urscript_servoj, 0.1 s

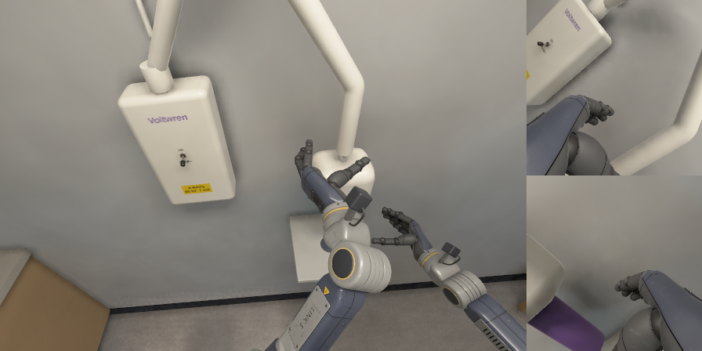R joints 40 30 -64 75 19 -8 91, 667 -96 1186, 54 82 -20, 83 -55 0, 96, tips 15 -12 123, 21 106 124, 4 106 125, -13 107 122, -27 103 103. L joints 10 52 -38 103 -19 -69 127, 641 78 1514, 84 -55 0, -55 -84 0, 96, tips 15 12 123, 21 -106 124, 4 -106 125, -13 -107 122, -28 -104 102. Torso joints 846. Camera 231 209 1890, 70 4 -71, -5 -99 -10
servoj([0.7054, 0.5217, -1.1225, 1.3094, 0.3287, -0.1482, 1.5838]) # right
rq_move(0) # right
set_thumb([0.015, -0.012, 0.123]) # right
set_index([0.021, 0.106, 0.124]) # right
set_middle([0.004, 0.106, 0.125]) # right
set_ring([-0.013, 0.107, 0.122]) # right
set_little([-0.027, 0.103, 0.103]) # right
servoj([0.1663, 0.9076, -0.6617, 1.7974, -0.3240, -1.2078, 2.2205]) # left
rq_move(0) # left
set_thumb([0.015, 0.012, 0.123]) # left
set_index([0.021, -0.106, 0.124]) # left
set_middle([0.004, -0.106, 0.125]) # left
set_ring([-0.013, -0.107, 0.122]) # left
set_little([-0.028, -0.104, 0.102]) # left
set_torso([0.846])

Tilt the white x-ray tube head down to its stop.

halt
